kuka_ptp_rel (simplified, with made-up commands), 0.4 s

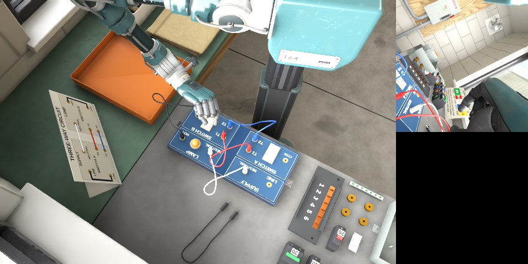R joints -5 95 -87 125 47 55 -50, 172 -210 195, 60 35 -72, 18 82 55, 13, tips 15 27 124, 16 67 125, 7 44 74, -10 41 66, -21 39 59. Torso joints 882. Base. Camera 634 -103 1113, -41 -13 -90, -21 98 -5

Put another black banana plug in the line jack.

PTP_REL {A1 8.14, A2 -3.32, A3 12.97, A4 -0.66, A5 -7.46, A6 -15.04, A7 42.48}
GRIP(2.2)
SET_thumb({thumb_x -0.7, thumb_y -5.2, thumb_z 1.9})
SET_index({index_x -0.6, index_y 0.5, index_z 1.6})
SET_middle({middle_x 0.3, middle_y -0.1, middle_z 0.4})
SET_ring({ring_x -0.9, ring_y -0.9, ring_z 0.6})
SET_little({little_x -0.5, little_y -0.1, little_z 0.8})
